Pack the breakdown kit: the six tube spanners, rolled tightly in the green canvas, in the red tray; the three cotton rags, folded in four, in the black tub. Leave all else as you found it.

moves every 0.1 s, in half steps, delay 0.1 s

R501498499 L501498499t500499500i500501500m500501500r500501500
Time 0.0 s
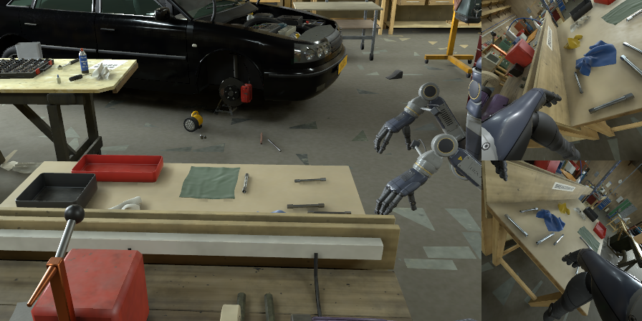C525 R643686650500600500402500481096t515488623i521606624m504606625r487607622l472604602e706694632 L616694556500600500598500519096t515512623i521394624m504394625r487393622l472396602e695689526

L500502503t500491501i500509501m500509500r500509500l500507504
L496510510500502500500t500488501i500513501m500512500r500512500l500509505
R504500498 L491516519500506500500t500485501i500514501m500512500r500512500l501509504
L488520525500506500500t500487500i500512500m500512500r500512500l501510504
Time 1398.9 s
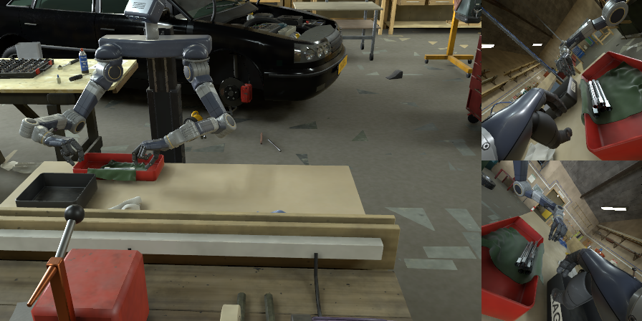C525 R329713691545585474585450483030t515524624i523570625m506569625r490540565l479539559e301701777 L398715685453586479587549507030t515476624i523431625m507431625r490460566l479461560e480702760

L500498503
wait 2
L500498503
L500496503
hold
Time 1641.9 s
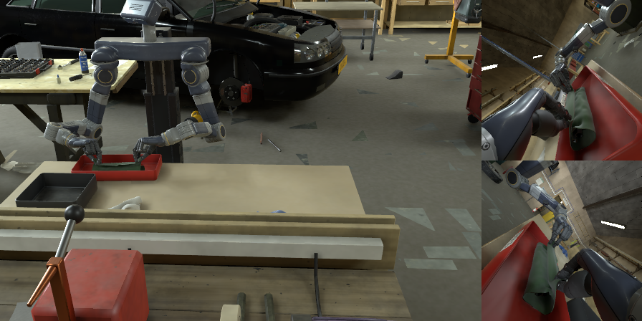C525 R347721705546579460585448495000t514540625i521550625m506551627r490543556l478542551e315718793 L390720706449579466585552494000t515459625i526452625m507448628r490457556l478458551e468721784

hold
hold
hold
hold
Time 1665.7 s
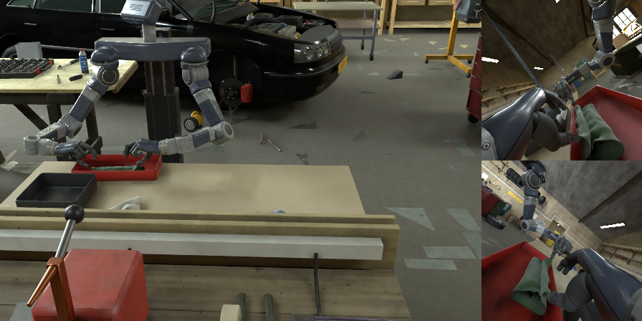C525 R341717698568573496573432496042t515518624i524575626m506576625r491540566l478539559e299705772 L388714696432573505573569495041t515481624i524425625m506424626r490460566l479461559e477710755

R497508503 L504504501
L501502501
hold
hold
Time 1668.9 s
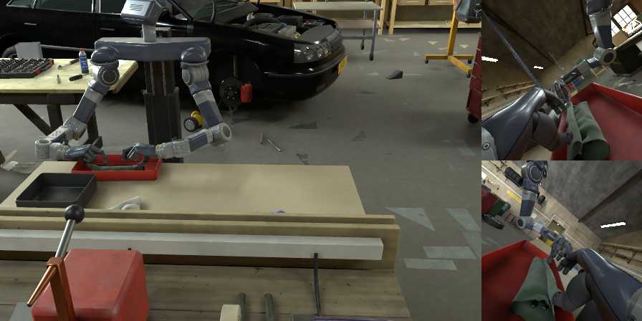C525 R351721700568573496573432495042t515518624i524575626m506576625r491540566l478539559e303709774 L383720701432573503573568496041t515481624i524425625m506424626r490460566l479461559e475713760

R502490513 L501494514
R502492513 L502496513
R502494513499500501500 L502494513
R502494513 L501494514
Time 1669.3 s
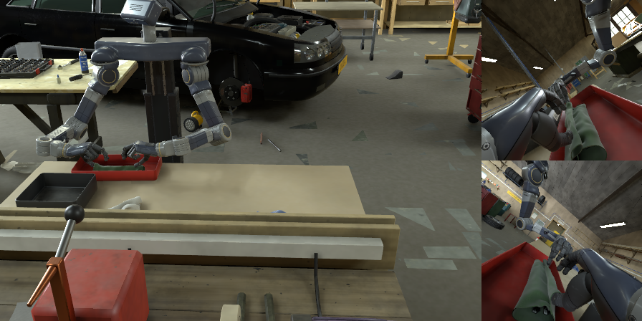C525 R352719702568573496573432496042t515518624i524575626m506576625r491540566l478539559e303710776 L383719703432573504573568495041t515481624i524425625m506424626r490460566l479461559e475714761

R502494513 L501496514
R502496515 L502498515
R502496515 L503498514
R501496514 L501498514
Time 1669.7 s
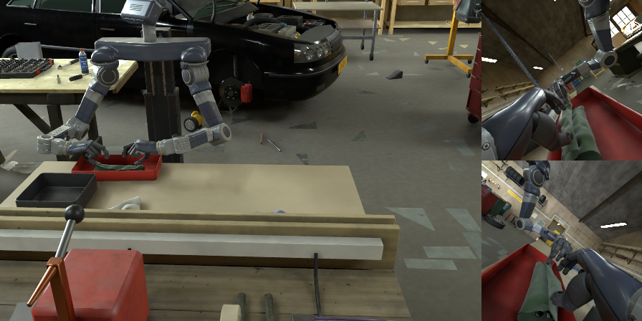C525 R352719705568574496573432496042t515518624i524575626m506576625r491540566l478539559e304711779 L383718706432573504573568495041t515481624i524425625m506424626r490460566l479461559e474715764

R502496513 L501498514
R503496514 L502498515
R502498515 L502498515e502500510
R502498515 L501500514e503500508
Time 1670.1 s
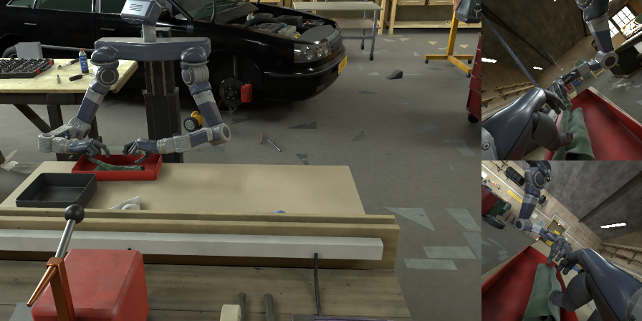C525 R352718707568573496573432496042t515518624i524575626m506576625r491540566l478539559e305712781 L383718709432573504573568495041t515481624i524425625m506424626r490460566l479461559e474716767

R501500514 L502500513
R501500514 L502500513
R502500513 L502500513
R502500510 L502502510
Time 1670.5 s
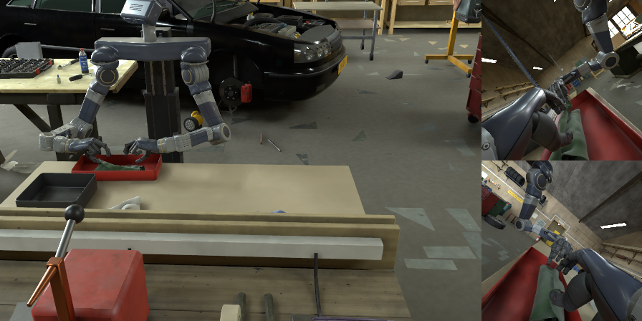C525 R352718710568574495573432496042t515518624i524575626m506576625r491540566l478539559e307713783 L383718712432573504573568495041t515481624i524425625m506424626r490460566l479461559e474717769

R502498507 L502500507
hold
hold
hold
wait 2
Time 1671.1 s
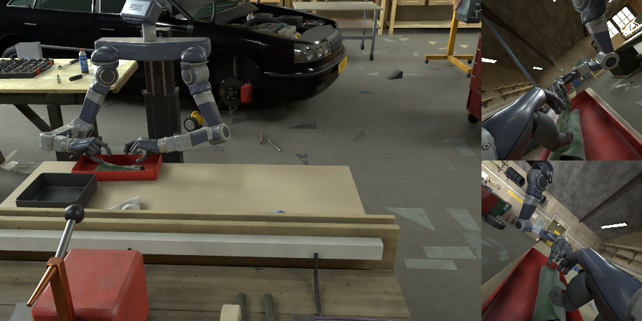C525 R352718711568573496573432496042t515518624i524575626m506576625r491540566l478539559e307714784 L383718712432573504573568495041t515481624i524425625m506424626r490460566l479461559e473717770

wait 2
R501500501501498501500 L504498498
R503498500506494505500 L508496494
R504498501507492510500 L511492488
R506498500508490512500 L514492485
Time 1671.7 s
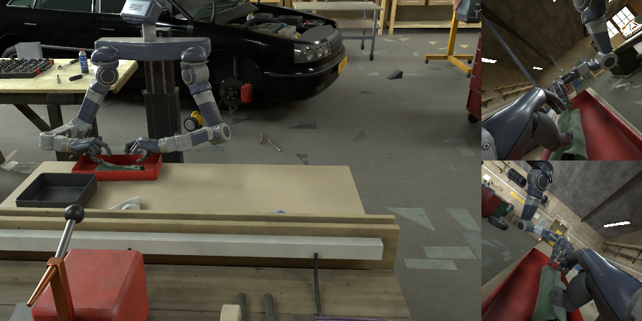C525 R352718711565576501576435496042t515518624i524575626m506576625r491540566l478539559e305712782 L385718711432573504573568495041t515481624i524425625m506424626r490460566l479461559e474716769

R506498500509490511500 L515492484
R506498500509490511500e475478474 L515492484
R506498500509490511500 L515496484
R504498501508490512500 L516500482501498501500
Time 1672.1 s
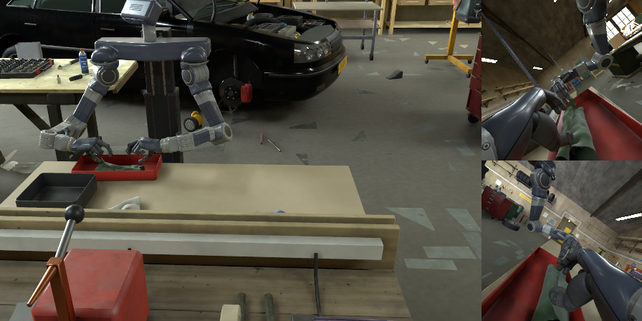C525 R353718711558581511582442498042t515518624i524575626m506576625r491540566l478539559e300708776 L388716706432573504573568495041t515481624i524425625m506424626r490460566l479461559e476715765

R504498501509492514500 L516502482
R506498500509492514500 L518502481
R506498500509492511500 L516502482
R506500500507492510500 L514504485
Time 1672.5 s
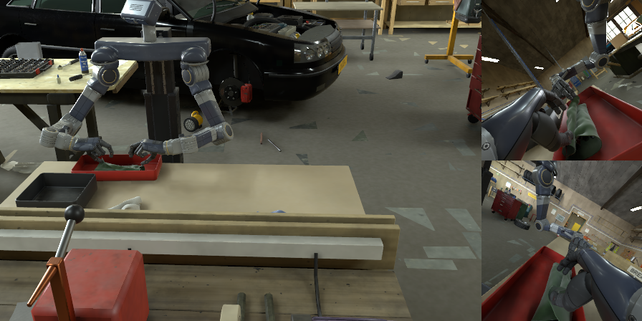C525 R354718711549585520587450500042t515518624i524575626m506576625r491540566l478539559e298704770 L391717702432573504573569496041t515481624i524425625m506424626r490460566l479461559e477714763

R504500501506494508500 L512504490
R503500503503496506500 L508502494
L504500498
R500498503501500501500
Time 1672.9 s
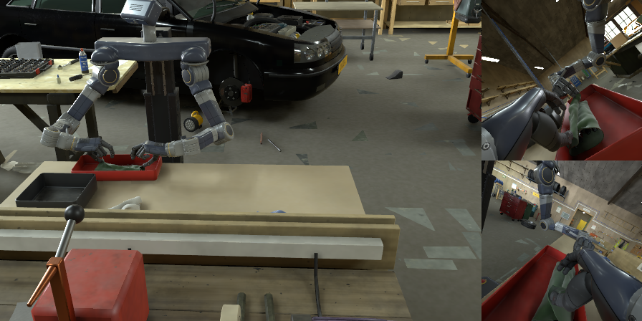C525 R354719711544586524589454502042t515518624i524575626m506576625r491540566l478539559e297702768 L393718700432573504573569496041t515481624i524425625m506424626r490460566l479461559e477713762

hold
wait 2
Rt500505500i500493500m500495500
hold
Rt500505500i500493500m500495500
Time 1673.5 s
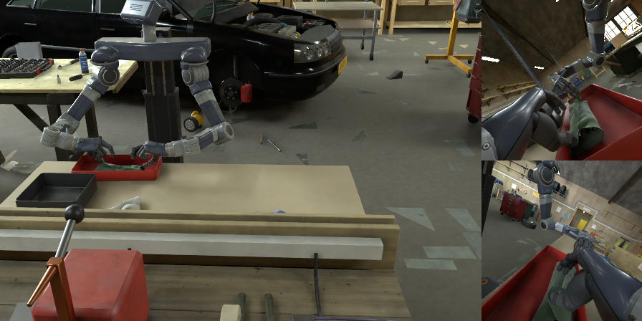C525 R354718711544586525589454501036t515521624i524571626m506573626r491540566l478539559e297702768 L393718700432573504573568496041t515481624i524425625m506424626r490460566l479461559e477713762

Rt500504500i500493500m500494500
Rt500504500i500493500m500495500
Rt500504500i500493499m500494500
Rt500504500i500493499m500494500
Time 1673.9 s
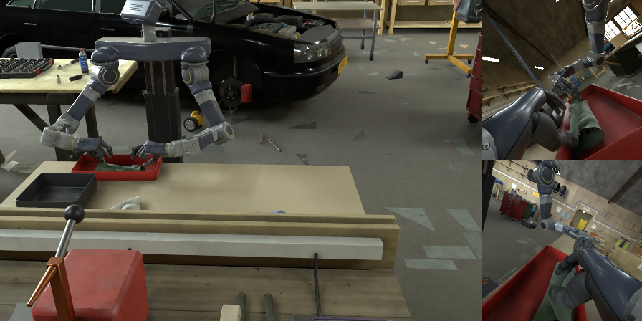C525 R354718711544586525589454501024t515526624i524563626m506566626r491540566l478539559e297702768 L393718700432573504573568496041t515481624i524425625m506424626r490460566l479461559e477713762

Rt500505500i500494500m500494500
Rt500505500i500495500m500494500
Rt500505500i500495500m500494500
Rt500505500i500494500m500494500
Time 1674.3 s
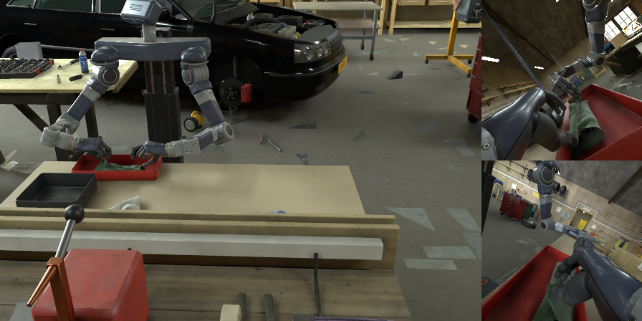C525 R354718711544586525589454501011t515531625i524555626m506559626r491540566l478539559e297702768 L393718700432573504573568496041t515481624i524425625m506424626r490460566l479461559e477713762

Rt500505500i500494500m500494500
Rt500505500i499493499m500494500
Rt500505500m500494500
Rt500506500m500494499
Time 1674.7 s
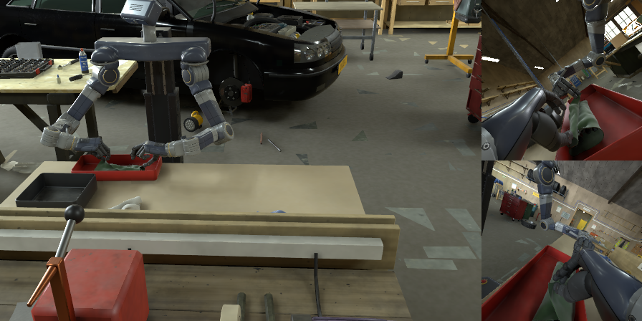C525 R354718711544586525589454501000t515536625i524548625m506551626r491540566l478539559e297702768 L393718700432573504573568496041t515481624i524425625m506424626r490460566l479461559e477713762

Rt500507499
Rt500509499
Rt501510497m499494497
Rt502520493i498495498m498489494r499501498l501500498
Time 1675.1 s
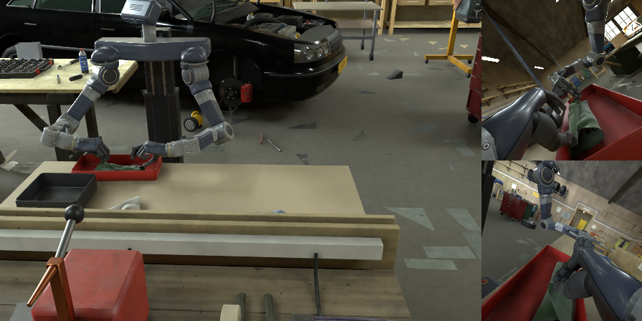C525 R354718711544586525589454501000t515538626i524547624m507551627r491540566l478539559e297702768 L393718700432573504573568496041t515481624i524425625m506424626r490460566l479461559e477713762

Rt503528487i496490496m498485491r500500497
Rt502528487m498484491r500500497l501501497
Ri497488495r500500497
Ri497486494r500500497l500500498
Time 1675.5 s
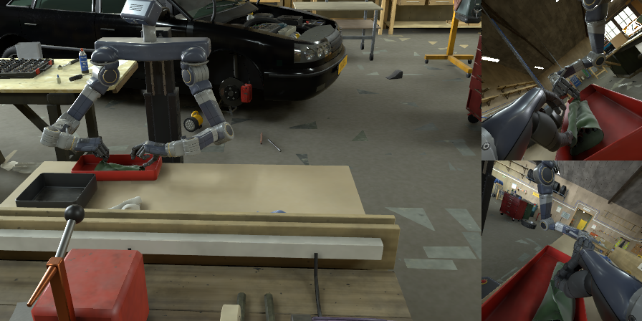C525 R354718711544586525589454501000t516544624i522550626m506543623r490540563l479540556e297702768 L393718700432573504573568496041t515481624i524425625m506424626r490460566l479461559e477713762

R499500501m499493496r500500497l500500498
R496502502t502524489r500500497l500500498
R496502502i501483493m499494496r500500497l500501498
R496500502t500504499i506495499m501507502r500501499
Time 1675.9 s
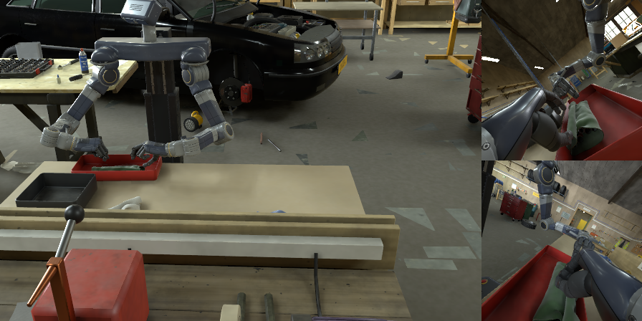C525 R353719711544586525589454501000t515544624i517552626m505541622r490540559l479540554e297702768 L393718700432573504573568496041t515481624i524425625m506424626r490460566l479461559e477713762

R496500502t500503499i505496499m501508502r499501501l500500501
R496502502t499502500r500501504l500499503
Rt499504498i499495498m500504501r500501501l500500501
R497500503t499502499i499496498m500504502r500501499
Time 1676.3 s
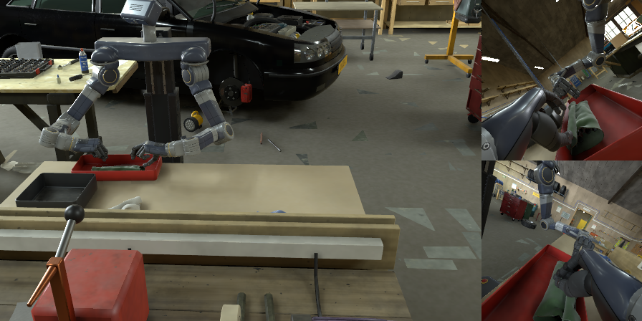C525 R352719711544586525589454501000t516545624i524552626m506545623r490541561l478540555e297702768 L393718700432573504573568496041t515481624i524425625m506424626r490460566l479461559e477713762

R496500502t499499499i500498499m500505502r499500500l501500500
R496502502t499500500m500505503r500499502l501499502
R497502503
R497502503t499501499
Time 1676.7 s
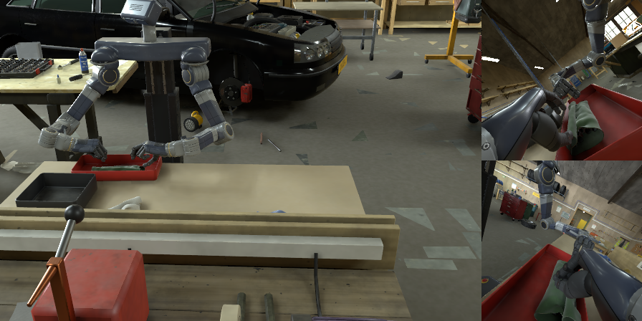C525 R351720711544586525589454501000t516543624i524550626m505545622r490541562l479540556e297702768 L393718700432573504573568496041t515481624i524425625m506424626r490460566l479461559e477713762

R496500502t499500500i500501500m500505503r500500501
Rt499500499l500500501
Rt498501499i500500499m500505502
R501500501
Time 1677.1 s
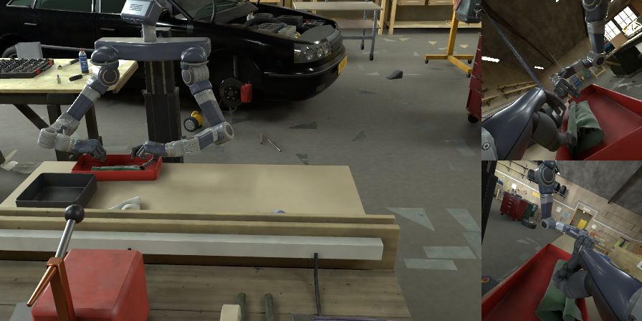C525 R351720711544586525589454501000t516543623i525550626m505545622r490541563l479539557e297702768 L393718700432573504573568496041t515481624i524425625m506424626r490460566l479461559e477713762

Rm499505502r500500499l500500499
hold
Ri500501500r500501498l500501498
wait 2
R496496499496504496500t500500499i501505501m500503501 L501500501
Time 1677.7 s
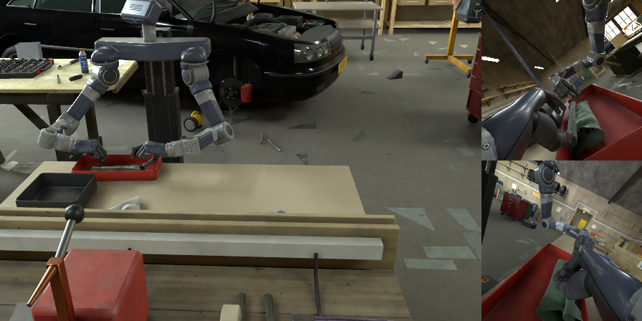C525 R351720711544586525589454501000t515542623i524549625m504549624r490541561l478540555e297702768 L393718700432573504573568496041t515481624i524425625m506424626r490460566l479461559e477713762

R491492495494506492500t500489501i502513502m500512502r500500502l500500501 L503500500
R487488493491510489500t500478501i502523502m501522502r500498503l500500502 L503500500
R484486491489512485500t500477500i501525500m501521500r500499505 L501500499499502499500
R484486488488512483500t500485500m501515499r500499503l500500502 L501502499
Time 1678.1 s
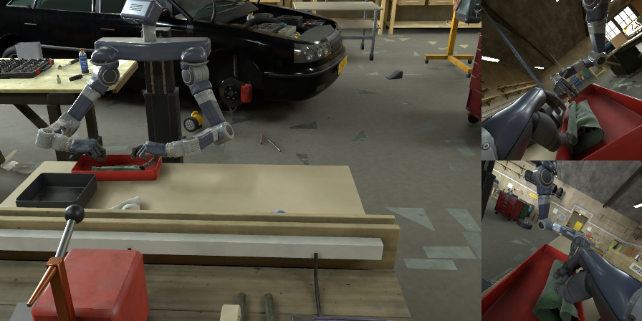C525 R349718709551584517586449498023t515527624i526564628m505566627r490540563l478540557e297704771 L393718700432573504573568496041t515481624i524425625m506424626r490460566l479461559e478713761

R484488488489512485500i499508498 L503502500
R482492487490512488500 L504502498
R482496487490512488500l501499502 L504502498
R481502485491508489500t500501500i499500500m501500500 L503504500
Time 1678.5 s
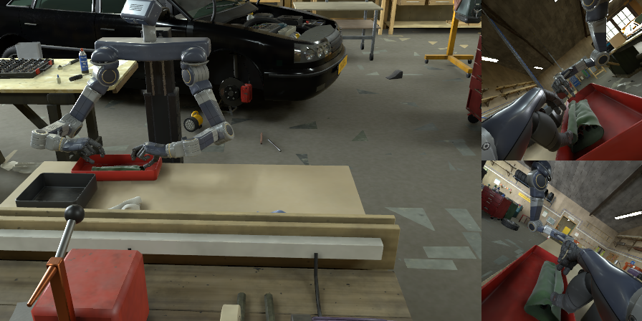C525 R345716705561579506579439496044t515517624i525576626m505576625r490540566l478540558e299706774 L394719699432573504573568495041t515481624i524425625m506424626r490460566l479461559e478712761

R480508484493506493500 L503504500
R482510484494506495500i499499500m501499500e494494495 L503504500
R484510485494506495500 L503504500
R487508491494504497500
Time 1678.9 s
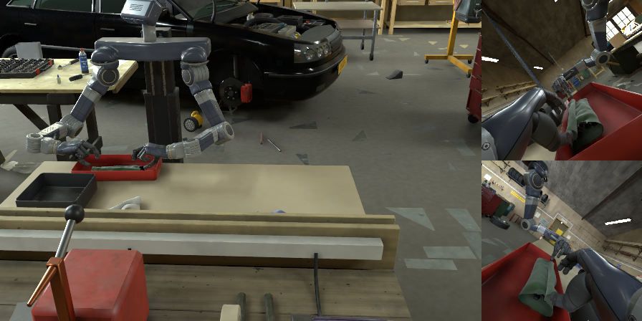C525 R341718701566575498575434495043t515518624i524576626m506576625r490540566l479539560e298705774 L394720698432573504573568495041t515481624i524425625m506424626r490460566l479461559e478713761

R491504495496502499500 L501500501
R496500499499500499500 L501500501
hold
hold
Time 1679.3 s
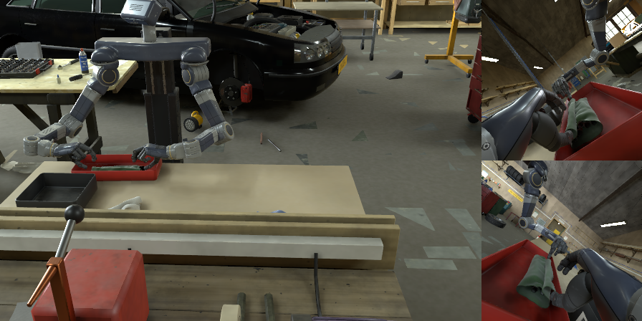C525 R339719699567574496574433495043t515518624i523576626m506575625r490540566l479539560e298705773 L394720698432573504573568495041t515481624i524425625m506424626r490460566l479461559e478713761

R503500503
hold
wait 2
R503502500 L499500501
R507506498 L494504500
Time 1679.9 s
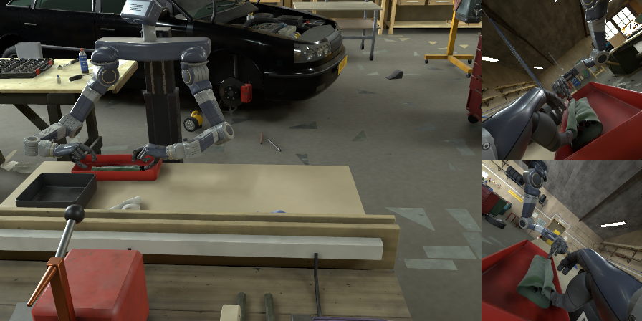C525 R340719699567574496574433495043t515518624i523576626m506575625r490540566l479539560e299705773 L394720698432573504573568495041t515481624i524425625m506424626r490460566l479461559e477713760

R511510497499500499500 L492506500
R513512498 L492506500e501496496
R513512498 L490506499e501496496
R514510497 L489506500e497500494
